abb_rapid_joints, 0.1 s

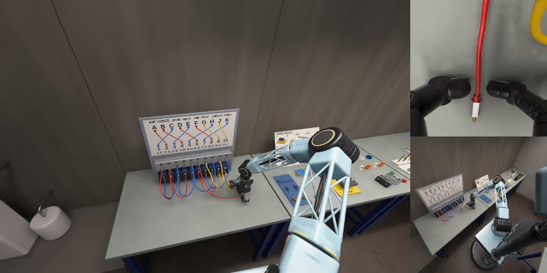R joints 48 68 42 106 -75 39 36, 658 -160 8, 0 0 -100, 99 10 0, 19, tips 0 -22 158, 30 124 157, 0 20 160, -30 125 157. Torso joints 686. Base. Head -9 36. Camera 27 190 1003, 80 -12 -58, -15 -99 0
MoveAbsJ [47.5,68.0,41.8,106.1,-74.8,39.4,35.7], vmax, fine, tool0;
g_MoveTo 18.7;
Set_thumb [0.0,-21.9,158.1];
Set_index [30.3,124.5,156.6];
Set_middle [0.0,20.1,159.8];
Set_ring [-30.3,125.0,156.6];
Set_torso [685.5];
Set_base [0.0,0.0,0.0];
Set_head [-8.6,35.6];

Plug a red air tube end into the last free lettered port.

MoveAbsJ [47.2,68.6,41.2,105.9,-75.7,38.8,36.4], vmax, fine, tool0;
g_MoveTo 18.4;
Set_thumb [0.0,-22.1,157.8];
Set_index [30.3,124.2,157.1];
Set_middle [0.0,20.4,159.9];
Set_ring [-30.3,124.9,156.7];
Set_base [0.1,0.0,0.0];
Set_head [-8.8,35.6];
